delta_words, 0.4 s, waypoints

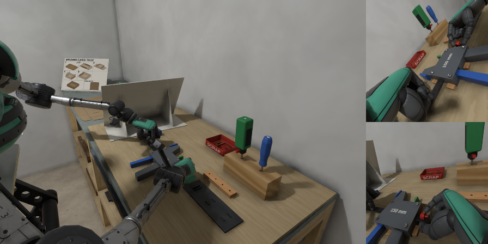R -26 469 646, -37 63 69, 85 -7 52, 13, tips 15 28 124, 16 66 125, 6 45 72, -10 40 66, -21 39 60. L -130 466 818, 27 96 -3, -96 27 10, 0, tips 21 -44 80, 18 -41 121, 7 -43 74, -10 -40 66, -23 -38 59. Base. Camera 508, 0 40 92, 100 0 0

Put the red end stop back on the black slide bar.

R up 1 away 2 tipnear 8 tipright 5 open 1t500500500i500500500m500499501r500500500l500500499 L left 1 down 4 tipaway 0t500500501i500502499m500500500r500500500l500500500 B500500500
